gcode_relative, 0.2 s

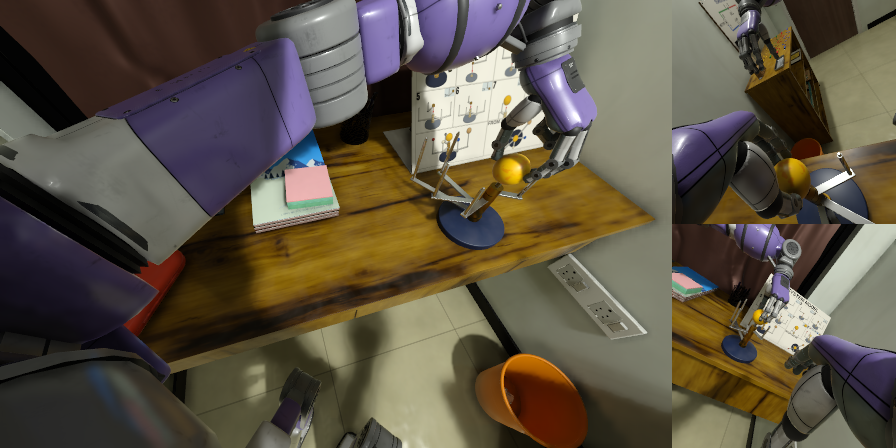R 400 -337 200, 21 15 -97, 79 56 26, 96, tips 15 -12 123, 21 106 124, 4 106 125, -13 107 122. L 584 -69 169, 0 -1 -100, 38 93 -1, 43, tips 15 -17 124, 24 -75 126, 6 -75 125, -10 -43 56. Base. Head 30 55. Camera 182 35 418, 50 29 -82, 50 -87 0

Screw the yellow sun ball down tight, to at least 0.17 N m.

T2 G91 G1 X0.7 Y-0.5 Z0.1 A0.3 B-0.1 C14.4 S44.9
T2 M100 (thumb) -1.1 2.2 0.1
T2 M100 (index) 0.1 -2.4 -0.9
T2 M100 (middle) -0.1 -2.3 -0.7
